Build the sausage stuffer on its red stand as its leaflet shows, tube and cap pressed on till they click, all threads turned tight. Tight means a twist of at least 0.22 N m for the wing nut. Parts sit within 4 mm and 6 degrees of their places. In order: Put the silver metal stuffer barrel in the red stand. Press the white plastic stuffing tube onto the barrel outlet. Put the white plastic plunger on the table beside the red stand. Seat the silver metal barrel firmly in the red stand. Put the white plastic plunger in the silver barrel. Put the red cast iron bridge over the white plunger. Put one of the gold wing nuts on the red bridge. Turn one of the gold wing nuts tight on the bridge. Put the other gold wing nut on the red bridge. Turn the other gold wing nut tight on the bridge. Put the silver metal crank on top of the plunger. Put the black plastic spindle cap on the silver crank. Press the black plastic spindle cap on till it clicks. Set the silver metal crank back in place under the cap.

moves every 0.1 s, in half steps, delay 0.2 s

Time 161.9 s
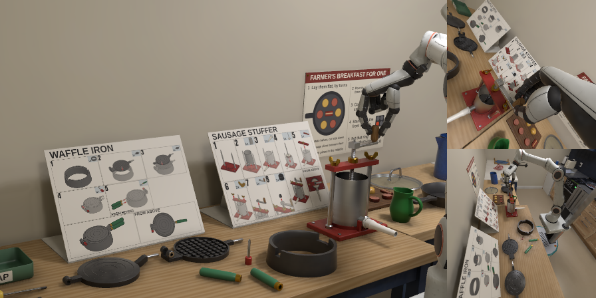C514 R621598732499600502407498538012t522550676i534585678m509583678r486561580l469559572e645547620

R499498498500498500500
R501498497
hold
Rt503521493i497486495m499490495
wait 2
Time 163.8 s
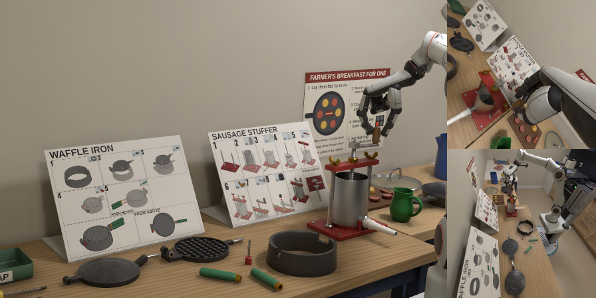C514 R622598731498600501410498544025t521543677i534591678m508589677r486560581l469559573e645546618

Rl501498507
Rr500499506l501499506
Rl501498504
Rr500500502l500500502
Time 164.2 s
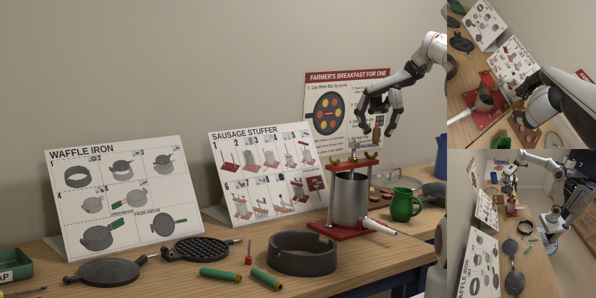C514 R622598731498600501410498544040t521536677i534597678m509598678r486557591l469556581e645546618

Rl500500501
hold
R501488497
R501476496t500503500i500498500m500498500
R501454496t500502500i500499500m500499500
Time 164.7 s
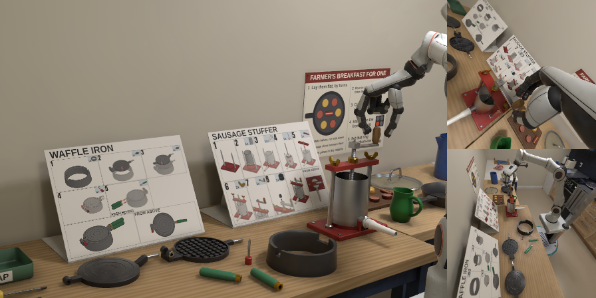C514 R622598731498600501410498544040t521536677i534597678m509598678r486557594l469555584e645546618

R494442496500502500500t501510498i499495499m500496499r500500498l501501498
R463450485503504501500t500502500i500497500m500497500r500500501l501500500
R429468472503506501500t500507498i500497499m500497499r500500499l500500499
R411492463504508501500t499497501i500500501m500500501r500500501l500500501
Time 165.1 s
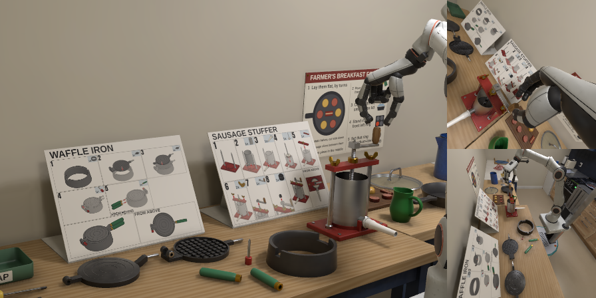C514 R621588731498600502411498545030t522542676i533594677m509595677r486557593l470556583e645547618

R406512463505510502500t500503500i500499500m500498500r500500499
R408522462505512502500t501510498i499495499m500495499r500501496l501501497
R408526462505512502500t500497500i500501500m500500501r500500501l500500501
R406530461508512504500i500502501m500502501
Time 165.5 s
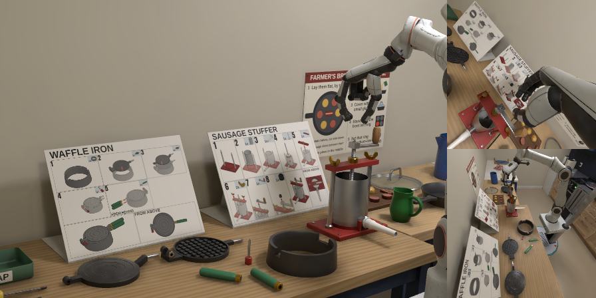C514 R602587724498600504414496551027t521544676i533592678m509592677r486557593l470556584e641543608

R406532463508512504500t499492502i501503501
R408534462508514504500
R411536463508514506500
R412538465508514506500
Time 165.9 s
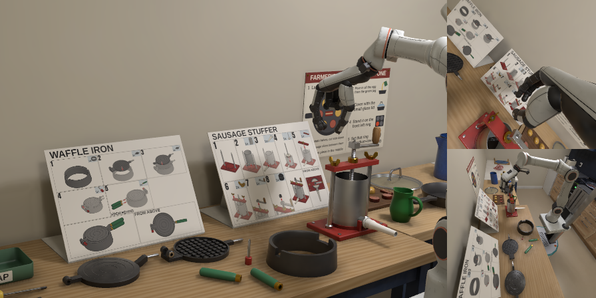C514 R581594717497600508419493558031t521540676i534593678m509593678r486557594l469556585e639541597

R412540465508514504500
R412544465510516503500
R414546466510516505500
R417546468508514506500
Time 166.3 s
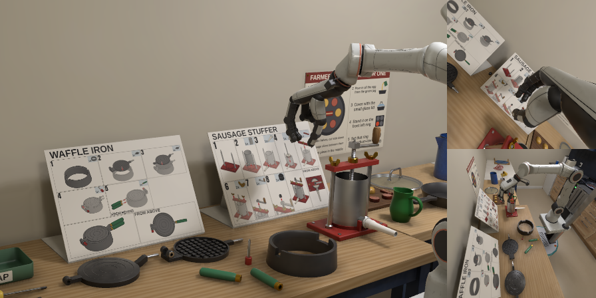C514 R561602710497599514426488567031t521540677i534593678m509593678r486557594l469556585e639540590

R420546471508512504500
R426548475508512504500
R430548476506512504500
R433548477506512504500
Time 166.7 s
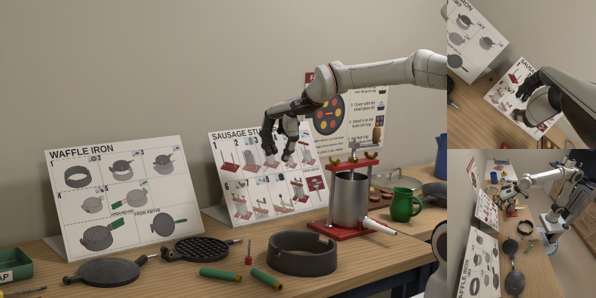C514 R543612704496598520434483573031t521540677i534593678m509593678r486557594l469556585e638541590

R433550479505510502500
R431554479507510502500
R428560481508512504500
R426566483506512504500
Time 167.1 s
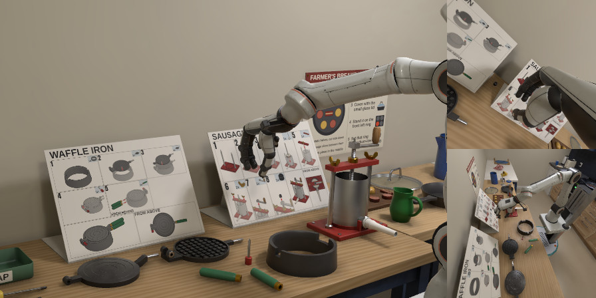C514 R527623699497597524441479578031t521540677i534593678m509593678r486557594l469556585e631541595

R428570487505510502500
R430572495505508502500
R436570503505508502500
R452556515505506502500
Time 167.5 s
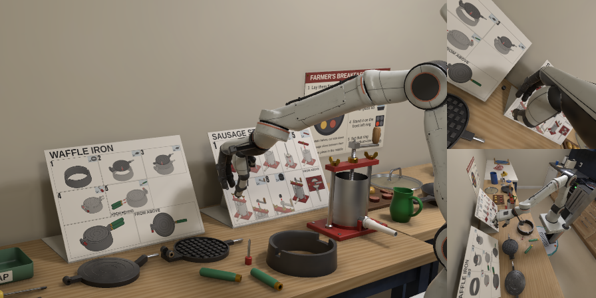C514 R511638696498596528448475582031t521540677i534593678m509593678r486557594l469556585e618545601

R467538522
R484520520
R495508515
hold
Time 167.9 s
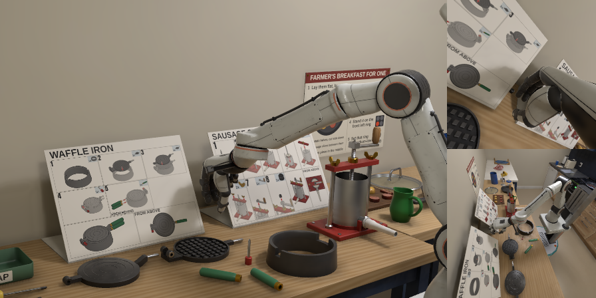C514 R501650699498595530451473583031t521540677i534593678m509593678r486557594l469556585e605551607

R503498503
hold
hold
hold
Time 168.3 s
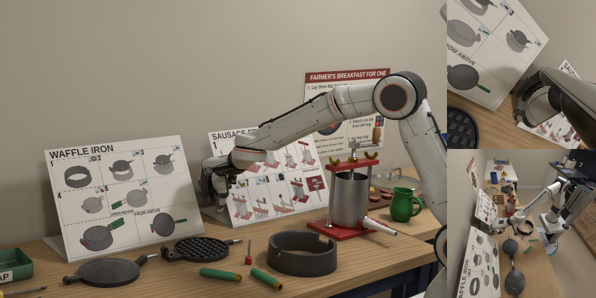C514 R500650701497595530451472583031t521540677i534593678m509593678r486557594l469556585e603552608

hold
R505496502
hold
R504498501
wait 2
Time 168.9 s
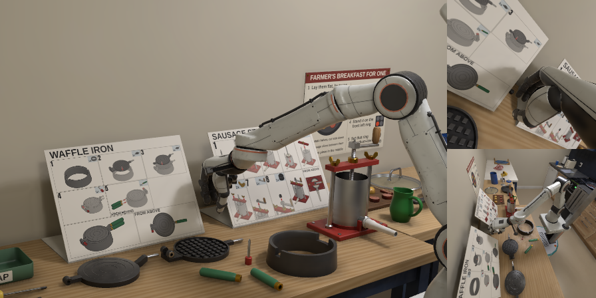C514 R500650701497595530451472583031t521540677i534593678m509593678r486557594l469556585e604552608

R499500504
R494506513
R488512521498500501500
R483514523
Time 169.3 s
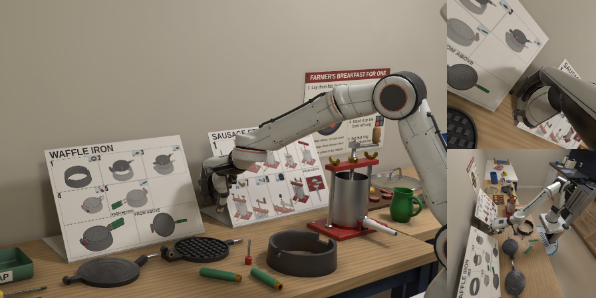C514 R500651702497595530451472583031t521540677i534593678m509593678r486557594l469556585e603552609

R481510513
R481506500
R480500490
R480496486
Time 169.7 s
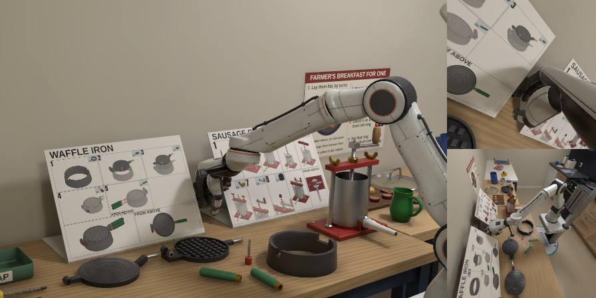C514 R496654706498596529451473583031t521540677i534593678m509593678r486557594l469556585e599556612

R480496484
R480498484
R481498483
R481498483
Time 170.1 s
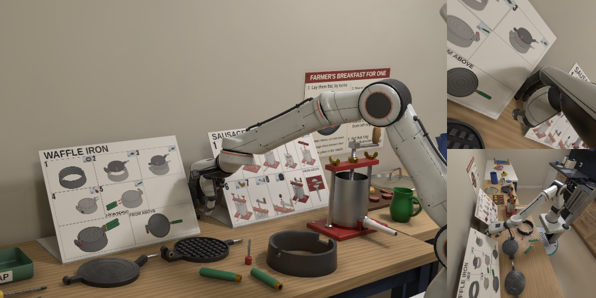C514 R491654703497596529452473583031t521540677i534593678m509593678r486557594l469556585e596557612

R487496486
R491498493
R497498497
hold
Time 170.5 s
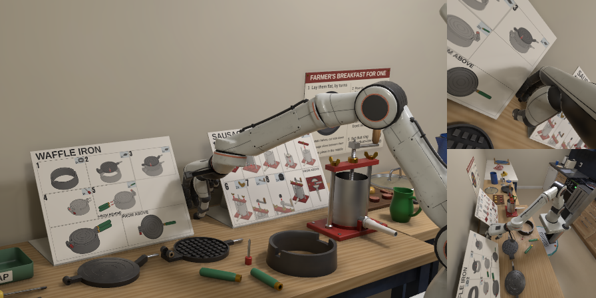C514 R487654700497595530452473583031t521540677i534593678m509593678r486557594l469556585e594559611

hold
R504500505498500501500i499500500
R505502513498498501500
R507504525496496499500
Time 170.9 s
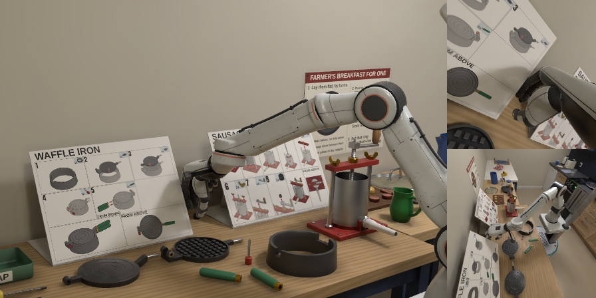C514 R486654700497596529452473583031t521540677i534593678m509593678r486557594l469556585e594559611

R510506535493494498500i501500500
R508508540493494498500
R502508542492494496500
R492508543493492492500
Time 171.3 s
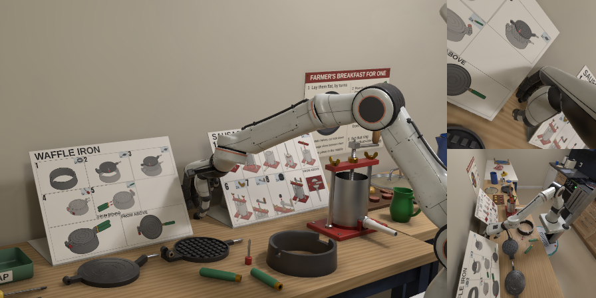C514 R488656705498597525448477583031t521540677i534593678m509593678r486557594l469556585e593560614

R486506545494492489500
R481504543495494487500
R482502540495496487500
R487502536495502487500
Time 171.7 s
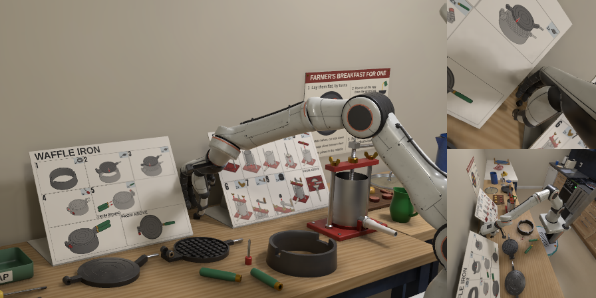C514 R485659715504598520443486581031t521540677i534593678m509593678r486557594l469556585e590566621

R493502530495506487500
R497502522498508488500
R499500515499506492500
hold
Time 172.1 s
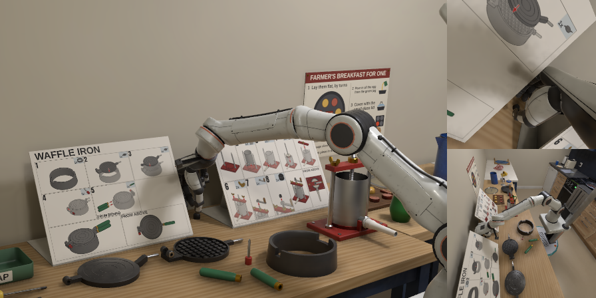C514 R483660722515598515444496583031t521540677i534593678m509593678r486557594l469556585e582578628

hold
hold
hold
hold
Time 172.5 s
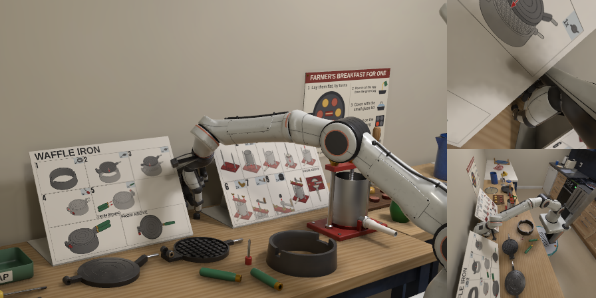C514 R483660723518597515445497584031t521540677i534593678m509593678r486557594l469556585e579583630

R507506502
R512514504
R515522505502500499500
R515524505
R512520504
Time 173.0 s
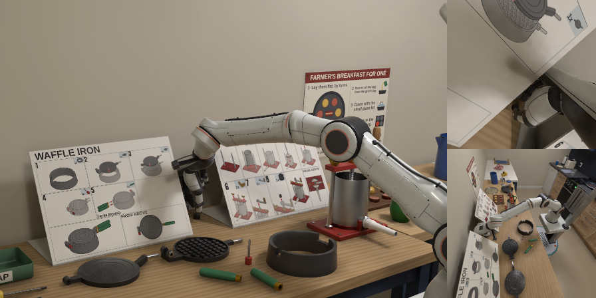C514 R484662724518597515445497584031t521540677i534593678m509593678r486557594l469556585e580583630

R508512504500500500500
hold
R504500501
Rt500503500i500497500m500497500
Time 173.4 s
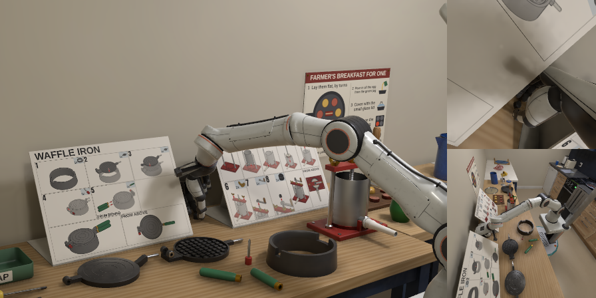C514 R486666725518597516445497583031t521540677i534593678m509593678r486557594l469556585e580583630

Rt500505500i500495500m500495500
Rt500505500i500495500m500495500
Rt500505500i500494500m500495500
Rt500505500i500494500m500495500
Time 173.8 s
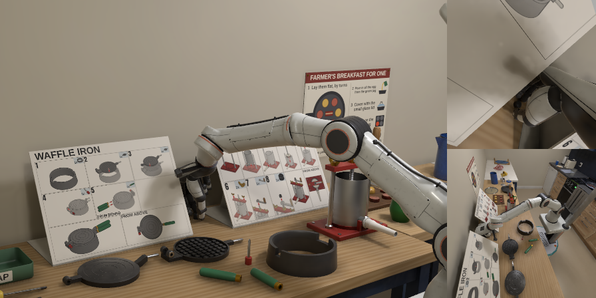C514 R486667725518597516445497583026t521543677i534590678m509590678r486557594l469556585e580583630

Rt500504500i500494500m500495500
Rt500505500i500494500m500495500
Rt500503499i499498499m500499499
Rt501509497i499497498m500497498r500500497l501500498
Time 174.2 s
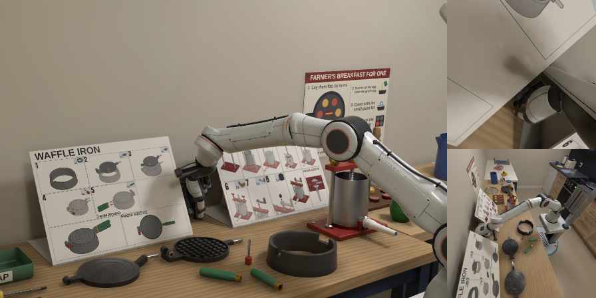C514 R486667725518597516445497583014t521548677i534583678m509584678r486557594l469556585e580583630

Rt502514495i498495497m500495497r500500496l501501496
Rt502515495i498493498m499493497r500500496
Rt501514496i498492498r500500496l501501496
Rt501513496r500500496l501501497
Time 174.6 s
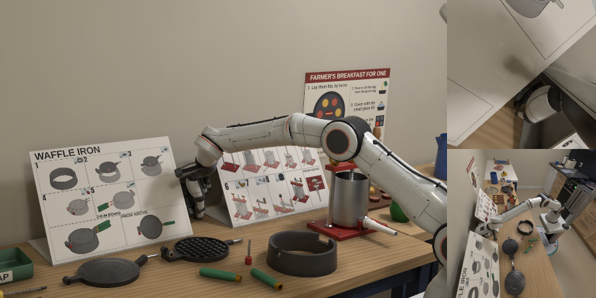C514 R486667725518597516445497583011t521550676i534583678m509583678r486557592l470556583e580583630

Ri499491497r500500496l501501497
Rr500501496l500501497
hold
Rr499501496l500501497
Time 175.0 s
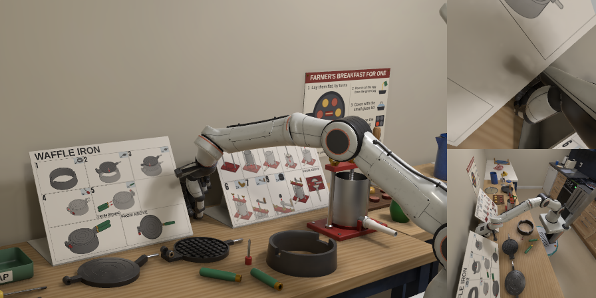C514 R486666725518597516445497583010t521551676i534583678m508582677r486557587l470557578e580583630

R502498499
R501494497r499501497l500501497
R499486496
R494474494m500496498r500502498
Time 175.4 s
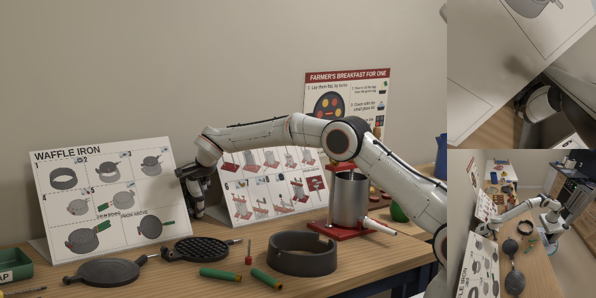C514 R486666725518597516445497584010t521551676i534582678m508582677r486558582l469559574e580583630

R490466489503498501500t501508498i498494498m501499500l500500499
R494470483502496506500r500502499
R500478477504492511500
R507486472505490515500t502509498m500497499
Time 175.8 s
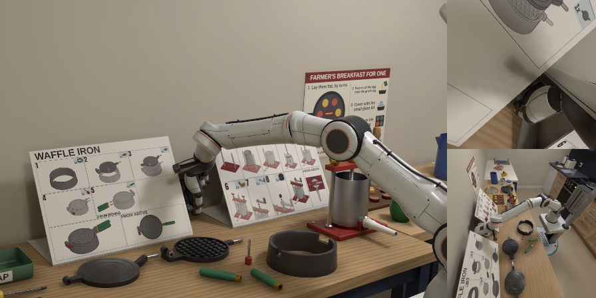C514 R484662724518597516445496583009t521551676i534582678m508581677r486560580l469559573e580582629

R512490466504492518500
R521492457504500518500t502511497i499493498
R529490450506508517500t502509497
R536484445507512513500i499494498m500498499
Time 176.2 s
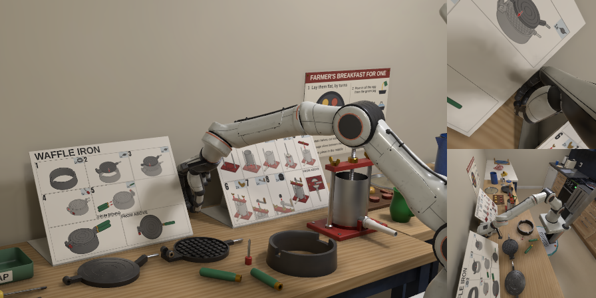C514 R484659718507598521440487579010t520550676i534582678m509582677r486560579l469559572e587571624

R540480446503514509500t502510497i498493497m500497498
R541474448502510506500t502511496i498492497m500496498
R547468452500508500500t503513496
R555456457499510496500
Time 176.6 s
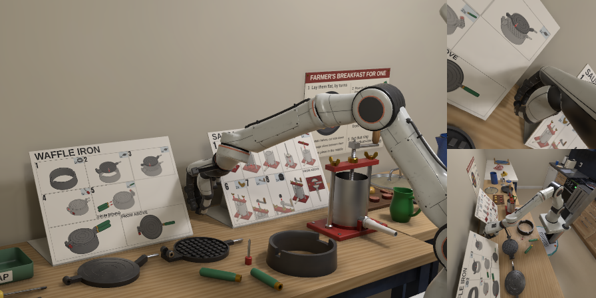C514 R490656706497597525448477582010t520551676i534582678m509582677r486560579l469559572e595559615

R566448464497514497500
R578440481494518496500
R586438498494524494500
R588438509494528494500
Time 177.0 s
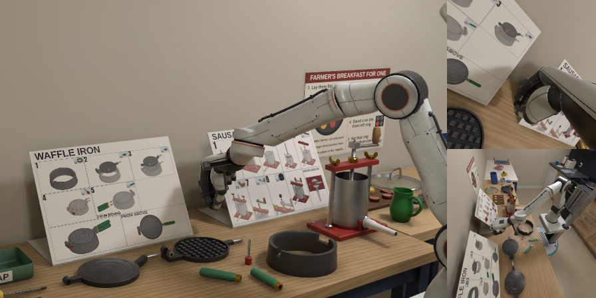C514 R501647697498597526454476586009t521551676i534582678m509582677r486560579l469559572e605551606

R587440514492532494500
R586438516492534494500
R587436518492536494500
R587440518493536492500
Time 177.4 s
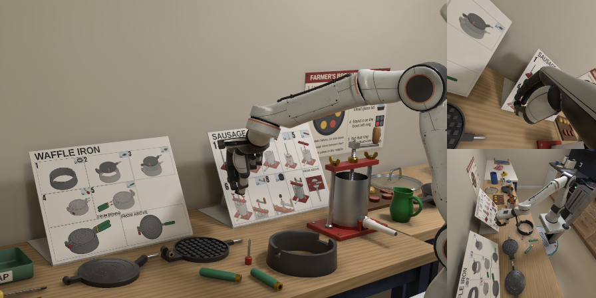C514 R520634697504598522471480594009t521551676i534582678m509582677r486560579l469559572e616546601

R584442522493536492500
R582442522491536493500
R582444522491538493500
R582444522493538492500
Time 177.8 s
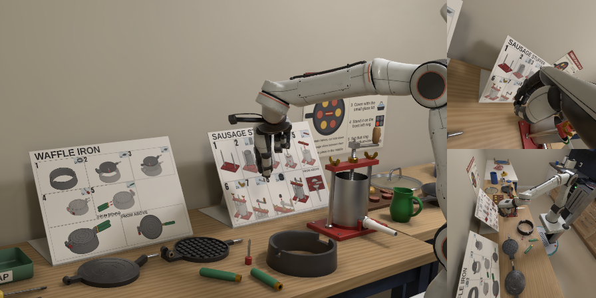C514 R538622701512598515497485599009t521551676i534582678m509582677r486560579l469559572e621544600

R580446523494536494500
R584444523492536494500
R586446523491536493500
R587446525491536493500
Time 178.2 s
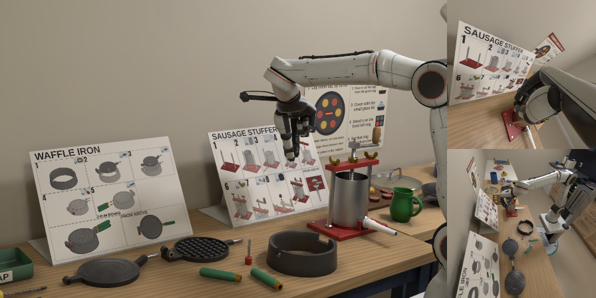C514 R556610706517598506523490597009t521551676i534582678m509582677r486560579l469559572e623544601

R585446525492534494500
R590448526494532494500
R594450526494532494500
R594456526494528494500
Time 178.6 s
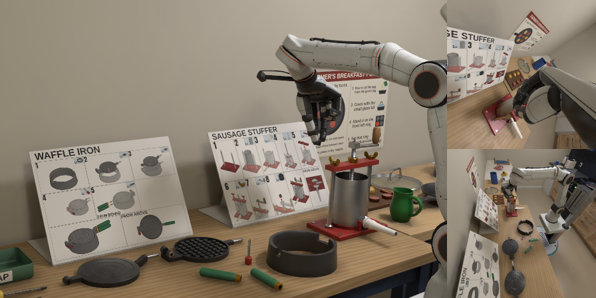C514 R575598710520598496547494588009t521551676i534582678m509582677r486560579l469559572e622545606

R590468526494522496500
R570496520494518496500
R546520511497512497500
R521526505t504512497i498491497m499496499
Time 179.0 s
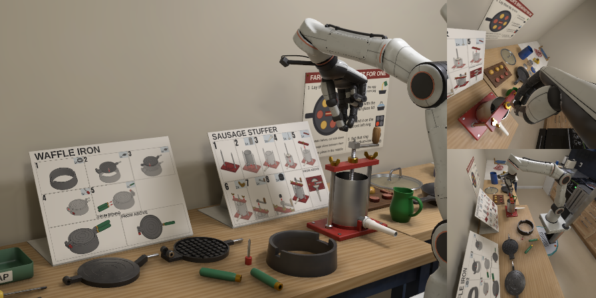C514 R595589716521597489564495576009t521551676i534582678m509582677r486560579l469559572e624546611

R508514499t504511497m499497499
R501506497t504513497m500496499
Rt503508498i498493498m500499500
hold
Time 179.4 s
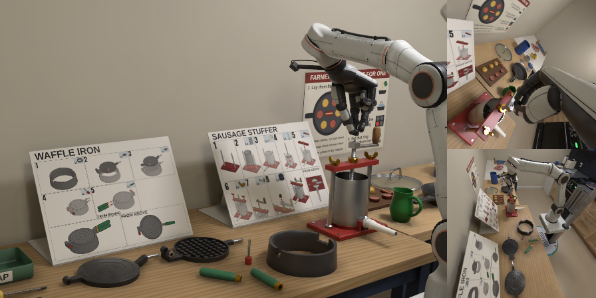C514 R601593718521597486568495573009t521551676i534582678m508581677r486560579l469559572e625546612

Rm500499499
hold
hold
hold
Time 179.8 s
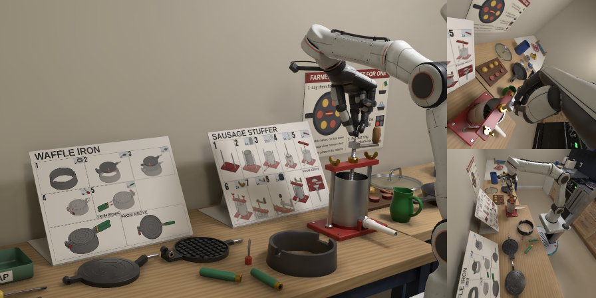C514 R601594718522597486568495573010t522551676i534583678m509581678r486560579l469559572e624546612

hold
R501498497
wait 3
R501500497499500498500
R499502498496500495500
R497506499495500491500t501508497m500499500
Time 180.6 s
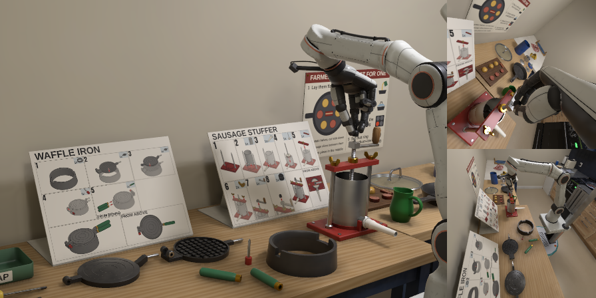C514 R601594717522597486568495573010t522551676i534583678m509582677r486560579l469559572e624546612

R497510499494500489500
R499510498495500493500
R502508499497500497500
R502506499
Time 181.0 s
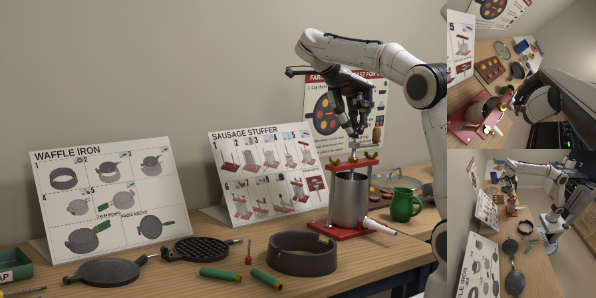C514 R601595717528594483568493573010t521551676i534583678m509582678r486560579l469559572e622547614

R502506499
Rt503510497i499492497m500498499
R503504497500500500500t503512497
Rt503513496i498491497m500497499
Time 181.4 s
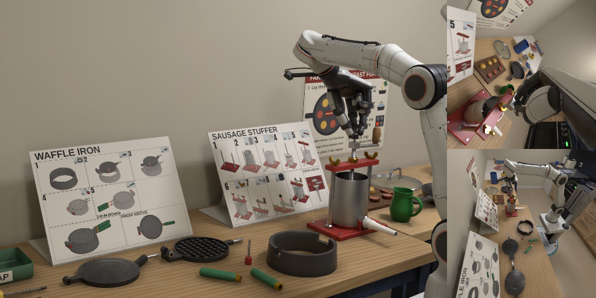C514 R601596717529594482568493573010t520550676i534582678m509582677r486560579l469559572e621548615

hold
hold
R502502499
R502498499
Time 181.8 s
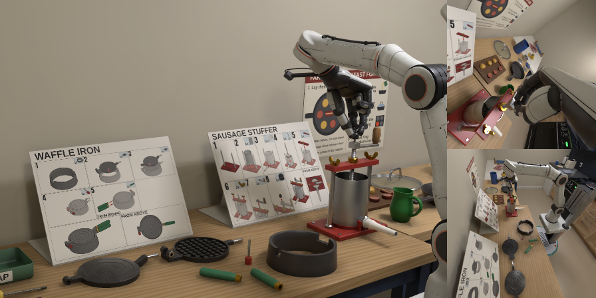C514 R601596717529594482568493573009t520551676i534582678m509582677r486560579l469559572e621548615

R504494499
R504492499
Rt503508498i499493497m500499500
R502496499
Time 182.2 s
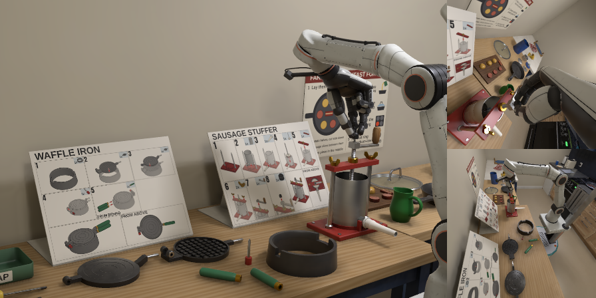C514 R601595717529594482568493573009t521551676i534582678m509582677r486560579l469559572e621548615

hold
Ri498493498
hold
hold
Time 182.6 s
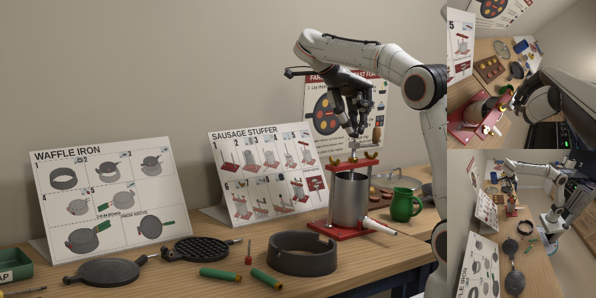C514 R601595717529594482568493573010t521550676i534582677m509582678r486560579l469559572e621548616

R501500497501500497500
R501500497502500493500
R499502498501500491500
R499504498500500494500
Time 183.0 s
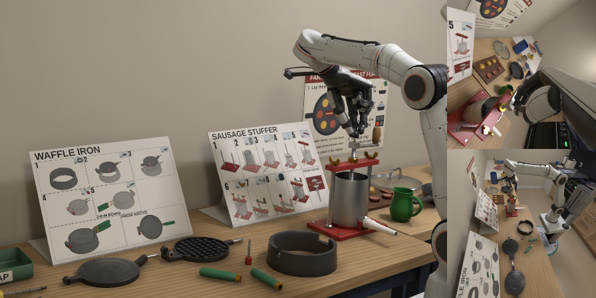C514 R601595717530594482568492573010t521551676i534582678m509582678r486560579l469559572e621548616

R501506497501500496500
R503506497
R501506497
R502504499
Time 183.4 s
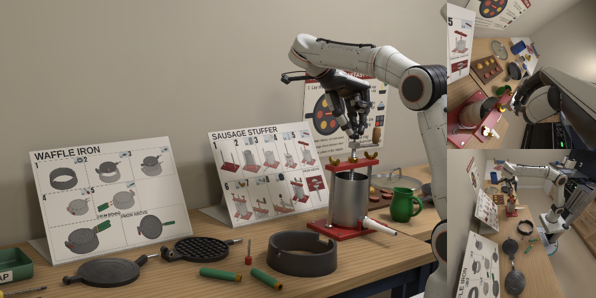C514 R601596717535592483567488573010t521551676i534582678m509582678r486560579l469559572e620549616

hold
hold
hold
R501502497
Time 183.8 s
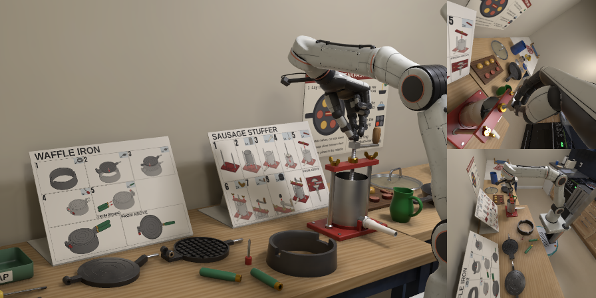C514 R601597718535592483567488573010t521550676i534582678m509582678r486560579l469559572e620549616

R501504497t502506498i499494498
Rt501502500i500498500m500499500
Rt500499500i500501500m500501500
Rt500499500i500501500m500502500
Rt500498500i500502500m500503500
